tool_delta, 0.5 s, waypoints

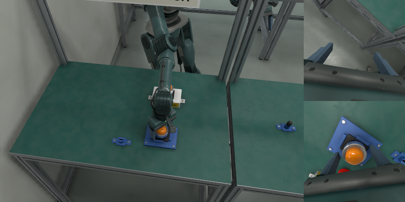R 33 890 557, -1 100 0, -80 -1 -60, 80. L 596 794 1143, 18 85 -49, -94 0 -35, 110. Base. Camera 943, -1 78 63, 100 1 0

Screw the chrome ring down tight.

R494496451 B500500500
